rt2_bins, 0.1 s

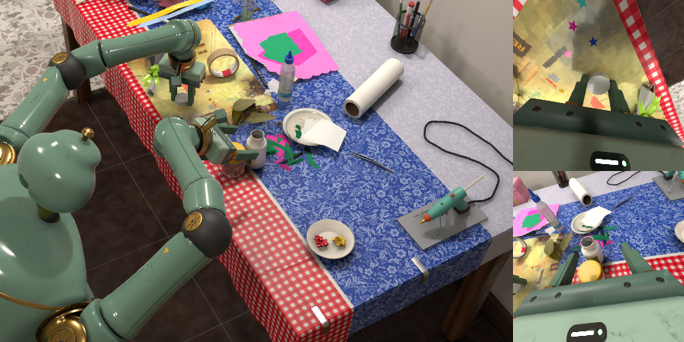R 716 66 888, 86 4 -50, 5 -100 0, 80. L 712 365 774, 0 0 -100, -65 76 1, 37. Camera 90 -917 2128, 37 54 -75, 86 -50 6

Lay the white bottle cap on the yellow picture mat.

0 128 128 129 127 128 129 69 128 128 128 128 128 128 184
